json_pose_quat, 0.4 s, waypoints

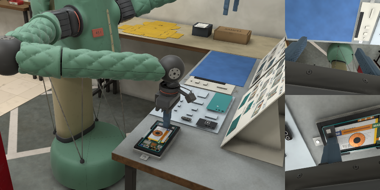R 770 -337 32, 0 0 -100, 17 -99 1, 0. L 693 316 317, 0 0 -100, 0 -100 0, 110. Camera 1212 -1102 600, -52 72 -46, 80 60 3
{"right": {"position": [0.770, -0.337, 0.032], "rotation": [0.003, 0.996, 0.086, 0.002], "gripper": 0.000}, "left": {"position": [0.693, 0.316, 0.317], "rotation": [0.000, -1.000, 0.000, 0.001], "gripper": 0.110}}

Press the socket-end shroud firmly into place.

{"right": {"position": [0.801, -0.303, 0.060], "rotation": [0.001, 0.996, 0.086, -0.001], "gripper": 0.049}, "left": {"position": [0.694, 0.314, 0.317]}}
